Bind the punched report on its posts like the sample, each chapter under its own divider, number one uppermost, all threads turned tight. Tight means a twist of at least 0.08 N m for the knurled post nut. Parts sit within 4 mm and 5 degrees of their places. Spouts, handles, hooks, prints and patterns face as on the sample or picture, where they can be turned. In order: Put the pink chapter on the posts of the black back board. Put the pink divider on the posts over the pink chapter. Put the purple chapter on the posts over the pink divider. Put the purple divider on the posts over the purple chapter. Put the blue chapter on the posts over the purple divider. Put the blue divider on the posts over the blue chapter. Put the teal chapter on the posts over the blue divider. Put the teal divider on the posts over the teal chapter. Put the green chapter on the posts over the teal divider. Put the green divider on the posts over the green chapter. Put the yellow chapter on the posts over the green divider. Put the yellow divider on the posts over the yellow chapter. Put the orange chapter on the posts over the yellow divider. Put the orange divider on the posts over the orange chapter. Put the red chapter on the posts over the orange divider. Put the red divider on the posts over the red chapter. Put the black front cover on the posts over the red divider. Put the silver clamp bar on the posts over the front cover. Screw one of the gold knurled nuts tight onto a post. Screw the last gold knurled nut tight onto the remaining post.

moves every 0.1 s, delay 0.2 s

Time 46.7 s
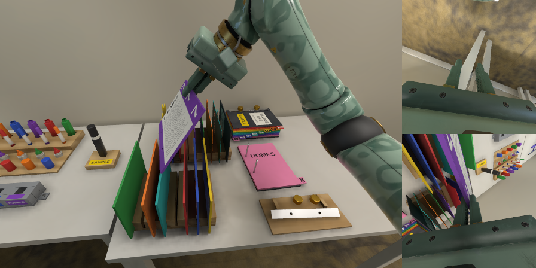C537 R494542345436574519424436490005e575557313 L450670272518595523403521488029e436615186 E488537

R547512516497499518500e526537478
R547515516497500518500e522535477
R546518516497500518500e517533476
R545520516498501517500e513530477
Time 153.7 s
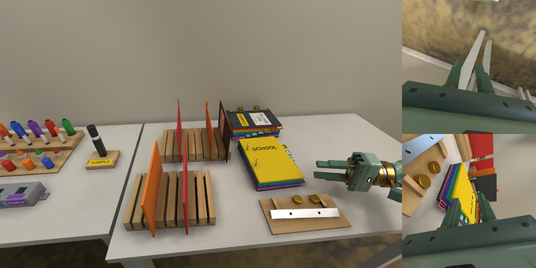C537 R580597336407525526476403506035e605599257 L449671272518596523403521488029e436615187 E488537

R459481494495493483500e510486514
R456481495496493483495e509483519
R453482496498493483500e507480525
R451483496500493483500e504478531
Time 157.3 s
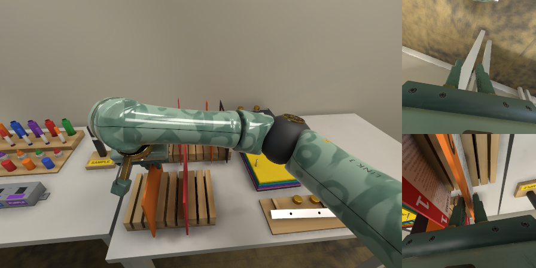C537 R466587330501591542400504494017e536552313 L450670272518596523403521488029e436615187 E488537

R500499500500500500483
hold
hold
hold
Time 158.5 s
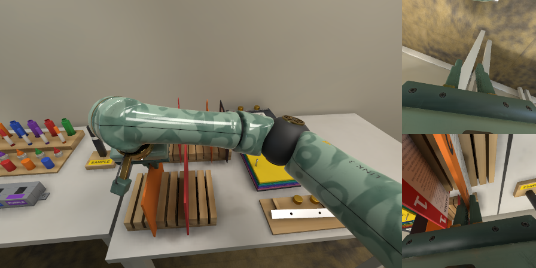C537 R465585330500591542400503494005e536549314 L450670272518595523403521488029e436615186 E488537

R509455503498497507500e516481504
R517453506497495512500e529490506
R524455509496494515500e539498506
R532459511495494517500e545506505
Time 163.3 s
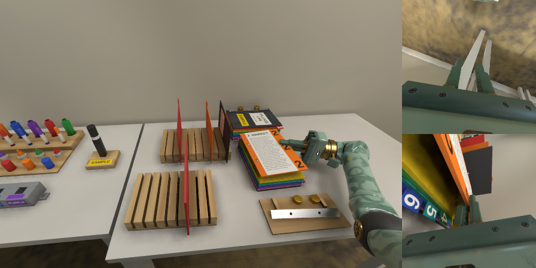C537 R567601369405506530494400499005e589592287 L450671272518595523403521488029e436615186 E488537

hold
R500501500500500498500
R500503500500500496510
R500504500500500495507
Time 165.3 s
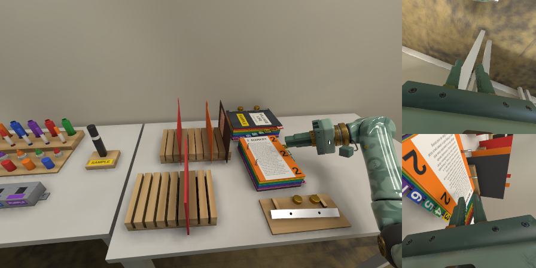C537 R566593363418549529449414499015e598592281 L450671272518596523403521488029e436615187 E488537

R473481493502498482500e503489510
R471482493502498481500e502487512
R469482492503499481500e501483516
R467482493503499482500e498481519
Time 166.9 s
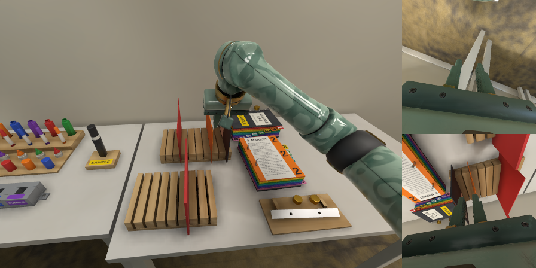C537 R508573358497591541400499493015e571557314 L450671272518596523403521488029e437615187 E488537

hold
hold
R500499499500500500500
hold
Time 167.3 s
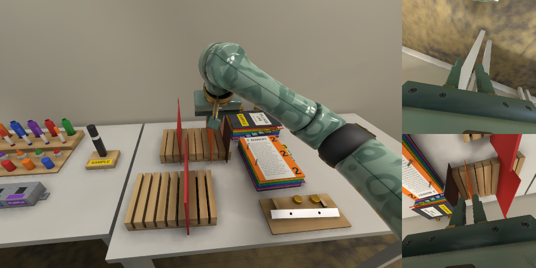C537 R506573359499591542400501494015e568556314 L450671272518595523403521488029e436615187 E488537

hold
R500506502
R500513505500499500500
R499519508
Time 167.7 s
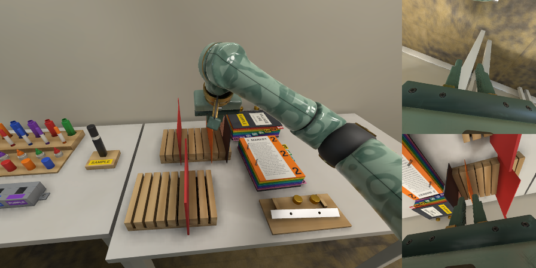C537 R506574359499591542400502494015e568556314 L450671272518595523403521488029e436615187 E488537

R499521510
R500520509
R500517508
R500513506
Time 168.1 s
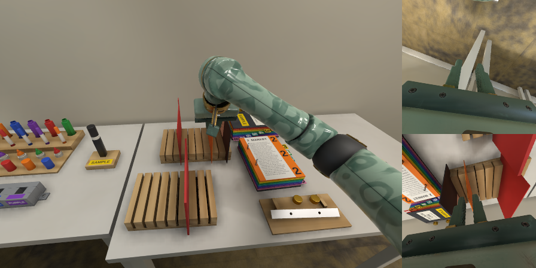C537 R506582363498591542400502493015e567563313 L450671272518595523403521488029e436615186 E488537

R500509504
hold
R500501500
hold
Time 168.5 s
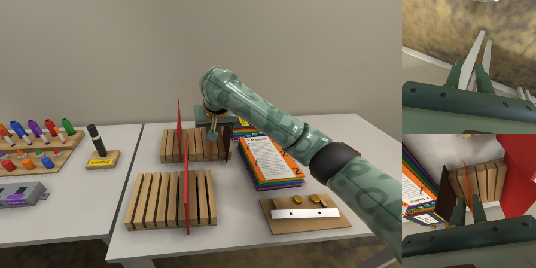C537 R506586365498591542400502493015e566566312 L450671272518595523403521488029e436615186 E488537

R500500499500500500485
hold
R500499500
hold
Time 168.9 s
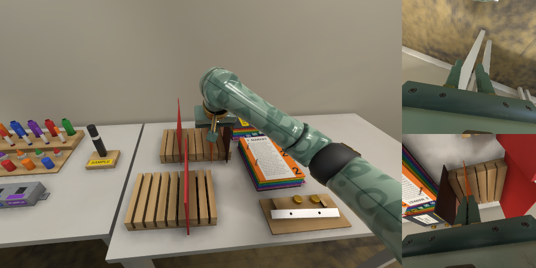C537 R506587365498591542400502493001e566566312 L450671272518595523403521488029e436615187 E488537

hold
hold
R500496499
R500491499
R500481499
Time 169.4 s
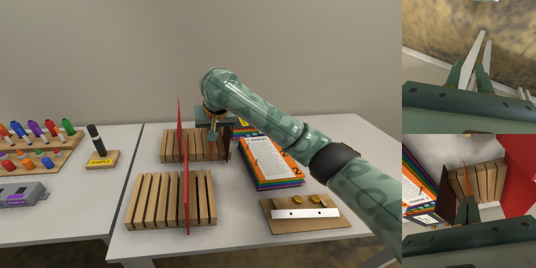C537 R506586365499591542400502493001e566566312 L450671272518595523403521488029e436615186 E488537

R501471499500500502500e499485505
R504462497500499506500
R509456494500498510500
R518455490500497514500
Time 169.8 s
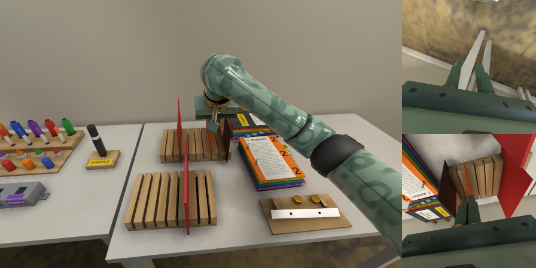C537 R507575364495591542400498492001e567560313 L450670272518595523403521488029e436615186 E488537

R525458487499496517500
R531464485498495519500e540502488
R535470485498495520500e541509483
R539478485498495520500e542515479
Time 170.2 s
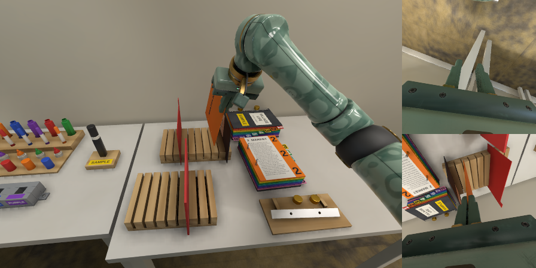C537 R516558359472587540404475487001e581556311 L450670272518595523403521488029e436615186 E488537

R541484485498495519500e541518475
R542492486498495519500e538522471
R543498487498495519500e535526467
R543506488498496519500e530530465
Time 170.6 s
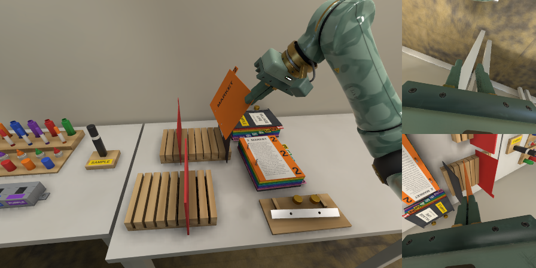C537 R532551353446577535416449482001e597563301 L450671272518595523403521488029e436615186 E488537

R542513490497497520500e523533464
R540520491496497520500e515535464
R538525492496498519500e508536465
R536531493496499519500e501537466
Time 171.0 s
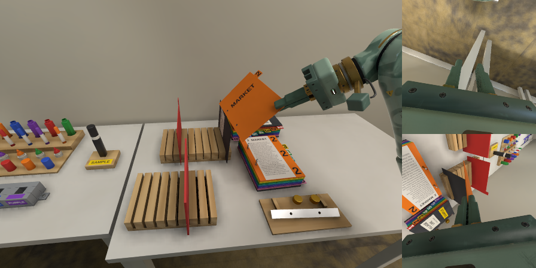C537 R549555348425559529435427480001e607576286 L450670272518595523403521488029e436615186 E488537

R535536494496500519500e496536468
R533540494495501519500e492533470
R530544494494502519500e489530472
R527546494493503518500e488527474
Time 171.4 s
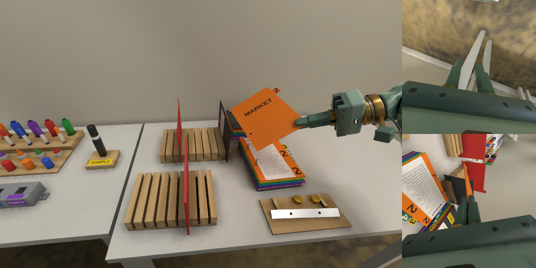C537 R564569346411538526458411484001e606590273 L450670272518595523403521488029e436615186 E488537

R524547494493504517500e487523477
R519543494493505514500e488519481
R515536494494504511500
R509524496496503507500
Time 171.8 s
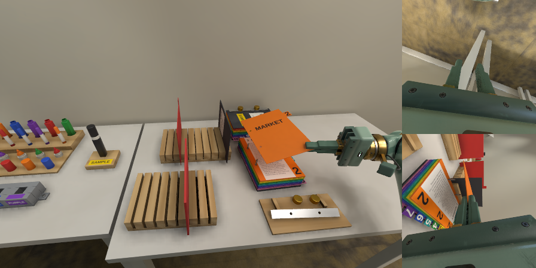C537 R574587343406517528480402494001e600600264 L450671272518595523403521488029e436615186 E488537

R505514498497502503500
hold
R500502499
hold
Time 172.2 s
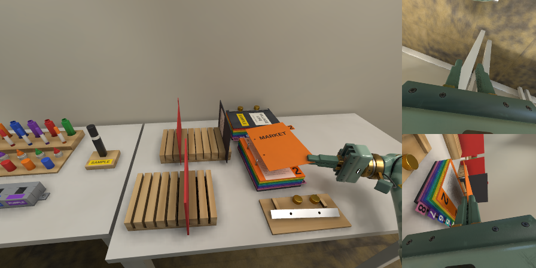C537 R577594342406512531487401499001e599602261 L450671272518595523403521488029e436615187 E488537

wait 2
R496499499
R492500498
R489501498501500501500
R490502498
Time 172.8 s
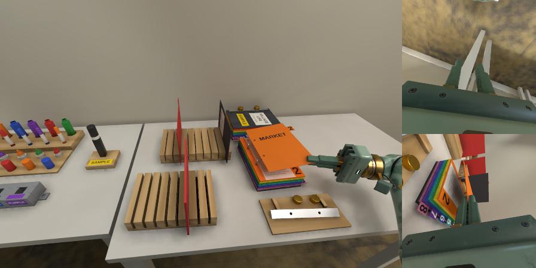C537 R575594342406513531486401499001e598603260 L450671272518595523403521488029e436615187 E488537

R492502498
R495503499
R498504499
R499504499
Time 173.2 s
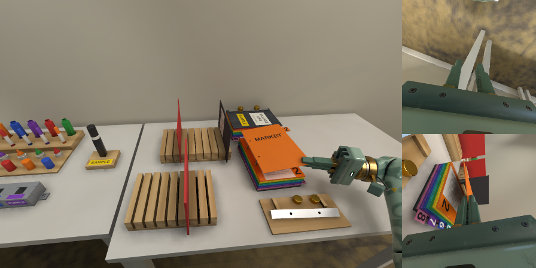C537 R572595341406512531487401498001e596605260 L450671272518595523403521488029e436615187 E488537

R500505499
R500505500
R500506500
R500507500e495503501
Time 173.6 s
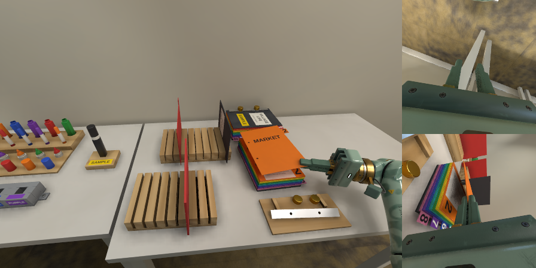C537 R571597341406512531487401498001e595605259 L450671272518595523403521488029e436615187 E488537

hold
R500501500
hold
hold
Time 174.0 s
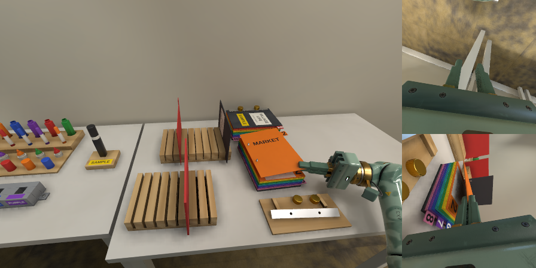C537 R571599341406512531487401498001e594606259 L450670272518596523403521488029e436615186 E488537

R500499500498500499500
R500498500497500499513
R500498500497500499500
R500499500497500499515
hold
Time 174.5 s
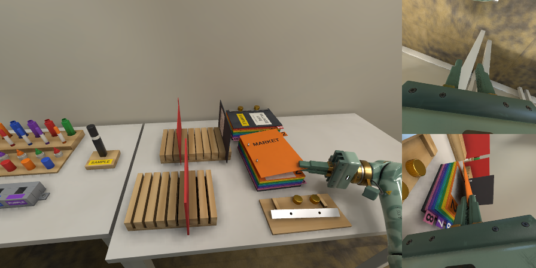C537 R571599341406514530486401501014e595605260 L450670272518595523403521488029e436615186 E488537

R502499500499500499506
R508499498
R515499495
R522499492
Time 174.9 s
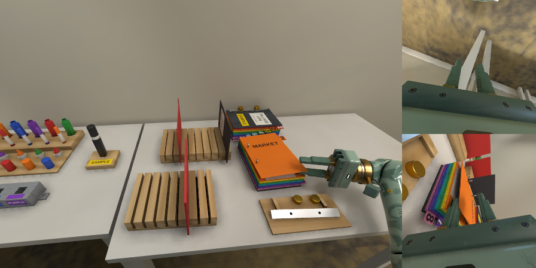C537 R572599342406516530485401503035e597604259 L450670272518595523403521488029e436615186 E488537

R525499491
R520495491500499497500
R511491490499498493493e513490496
R494486490497496488500e512490498
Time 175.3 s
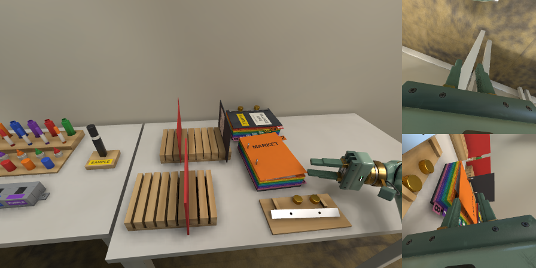C537 R581599338406516530484401504035e603601257 L450670272518595523403521488029e436615186 E488537

R480483491496494484493e513489500
R470481493497493482500e513488504
R465481494498494481495e512486509
R461481494499494481500e510484513
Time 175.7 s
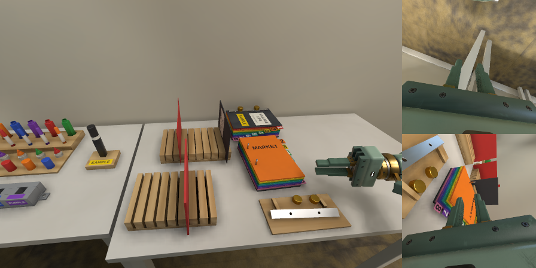C537 R577593335409535523466406506022e608596257 L450671272518596523403521488029e436615187 E488537

R458482495500494481500e509481519
R456483497501494481500e507479526
R453483497502494481500e504477532
R451484497504495481500e499475538
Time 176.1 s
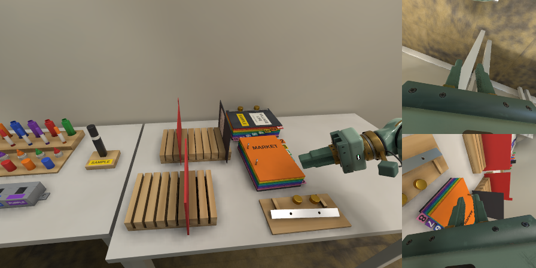C537 R561586333420559515441419503017e612589265 L450671272518595523403521488029e436615187 E488537

R449485498505495482500e492475543
R447486499506496482500e482476548
R447487499507497482500e472476551
R446488499508498483500e464476550
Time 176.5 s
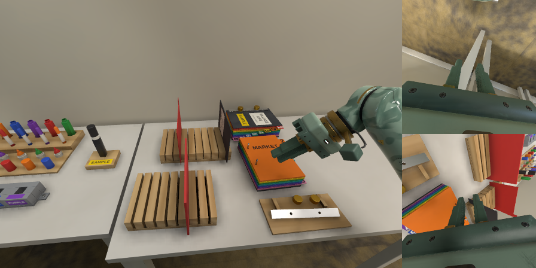C537 R540580332439578513421439494017e609578282 L450670272518596523403521488029e436615187 E488537

R445490498508499483500e457474549
R445492498509501483500e450471546
R445494497510502483500e445468542
R447495495510503483500e442465536
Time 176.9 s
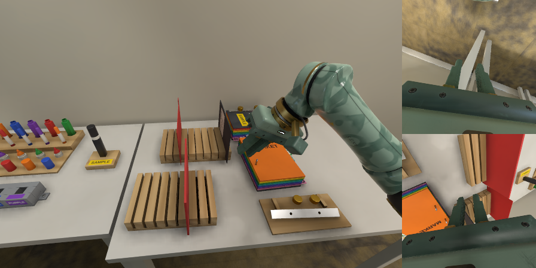C537 R518576332460590520408462487017e592568302 L450671272518596523403521488029e436615187 E488537

R449497494510505484500e439462529
R453499492510506485500e442459521
R459501492509505487500e448457513
R471501493507504491500e463465507
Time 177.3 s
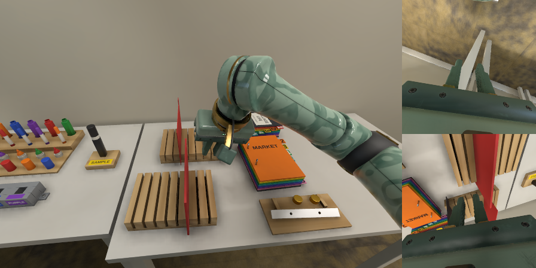C537 R497575330484593534401487490017e569552315 L450670272518596523403521488029e436615186 E488537

R482500495504503495500e477477503
Re490489501
hold
hold
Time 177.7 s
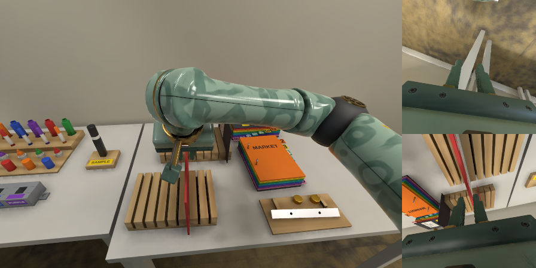C537 R487575327498591542400500495017e558541317 L450670272518596523403521488029e436615186 E488537

hold
R500504502
R501510504
R501515506
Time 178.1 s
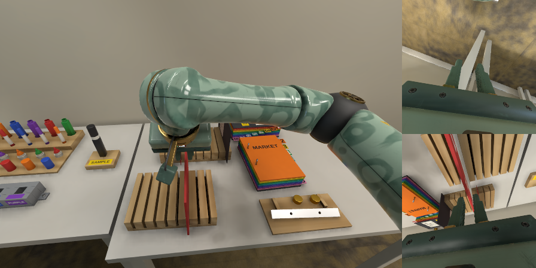C537 R487575327497591542400500494017e558542317 L450670272518595523403521488029e436615186 E488537

R501516507
R500515507
R500513506
R500510505
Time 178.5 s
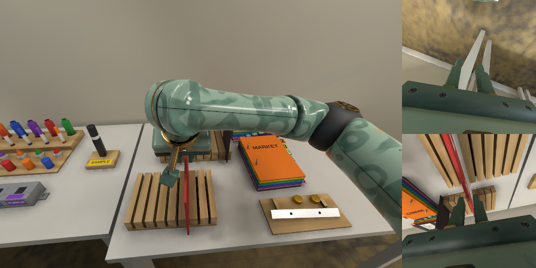C537 R487581330497591542400499495017e559548316 L450670272518595523403521488029e436615186 E488537

R500507503
Re500507499
hold
R500500499
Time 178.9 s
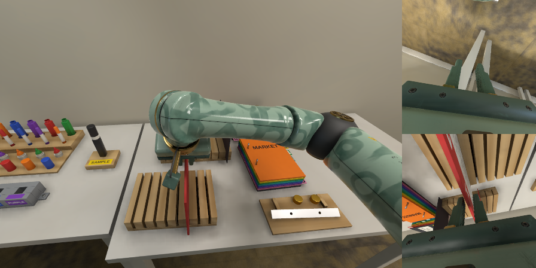C537 R487585332497591542400500494017e559552316 L450670272518595523403521488029e436615186 E488537

R500500500500500500483
hold
hold
hold
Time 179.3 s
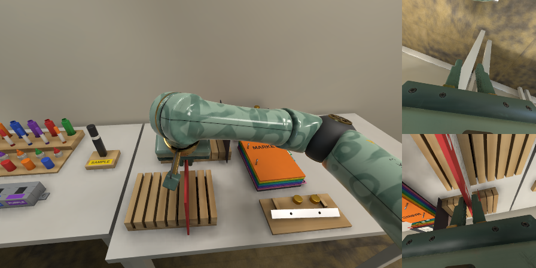C537 R487586332497591542400499494004e559552316 L450670272518595523403521488029e436615186 E488537

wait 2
R500496499
R500491499
R500482500500499501500
R501473500
R503463501500498504500e507480501
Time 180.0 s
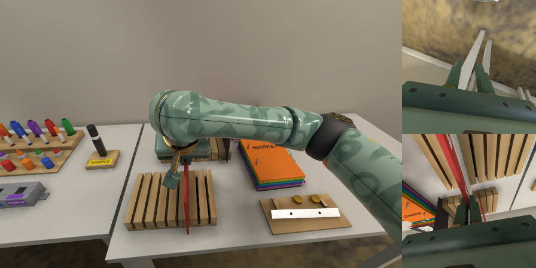C537 R487583332497591542400500494005e559549316 L450670272518595523403521488029e436615186 E488537

R505457503499497508500e514486500
R511455507499496513500e525496498
R518457511498495516500
R526461514498494518500
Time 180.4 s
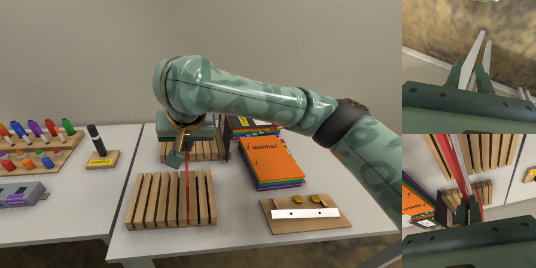C537 R488568333488591541401491491005e564543316 L450670272518595523403521488029e436615187 E488537

R530465516497493518500
R535472518497494517500e536522489
R538478519497495517500
R540486520496495518500
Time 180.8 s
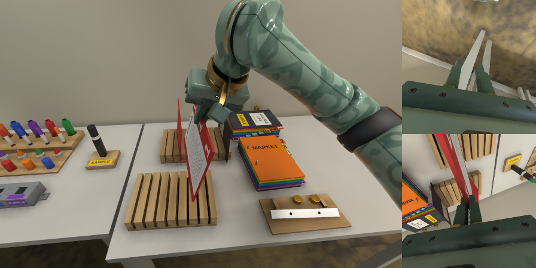C537 R499552339462586535408466483005e580550312 L450671272518595523403521488029e436615187 E488537

R542491521496495518500e529528481
R543498520496496518500e525530480
R543504520496497518500e521529479
R543509520495498518500e518528479
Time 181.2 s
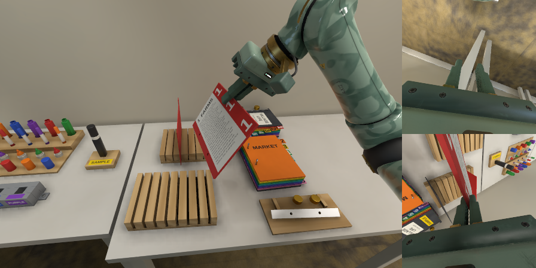C537 R516547347439574527421442479005e592561305 L450671272518595523403521488029e436615186 E488537

R543513520495498518500e514526480
R542518519495499518500e510526481
R541522519495500518500e506524483
R539525518495501518500e503523484
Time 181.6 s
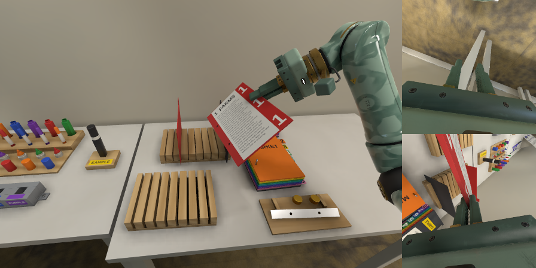C537 R534552356420557520440422481005e598572296 L450671272518595523403521488029e436615187 E488537

R538528517495502518500e500521486
R537532516495504518500
R535534515495505517500
R533537514495506517500
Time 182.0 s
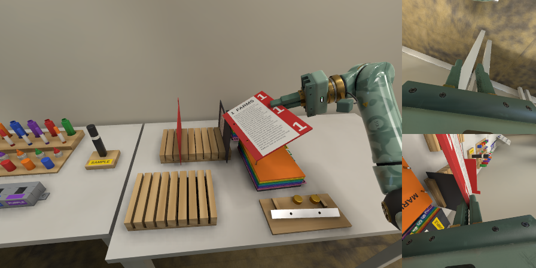C537 R551562363408535518462408487005e599581290 L450670272518595523403521488029e436615186 E488537

R530539513495507516500
R527542511496507514500
R524542508497507511500
R518539505497505507500
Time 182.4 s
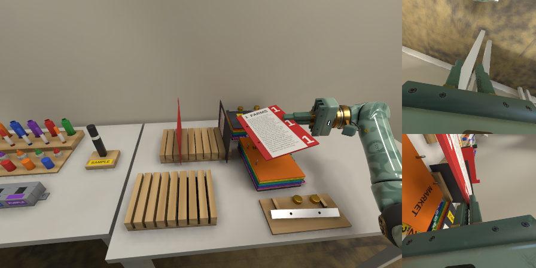C537 R566578369404514526485401496005e597587287 L450670272518595523403521488029e436615186 E488537

R513532503498502503500
R507521501
R503512500
R500504499500500500500
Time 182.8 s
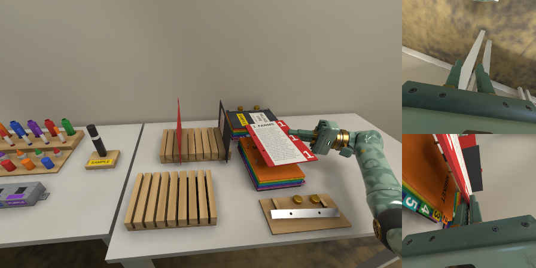C537 R573593371405506531494400499005e596587288 L450670272518595523403521488029e436615186 E488537

hold
hold
R500499500
hold
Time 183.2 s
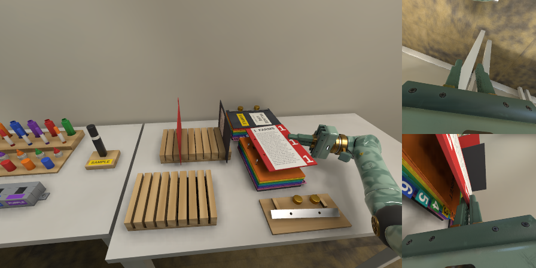C537 R574595370405506531493400499005e596587288 L450670272518595523403521488029e436615186 E488537

hold
R496499499
R492500499
R489501498
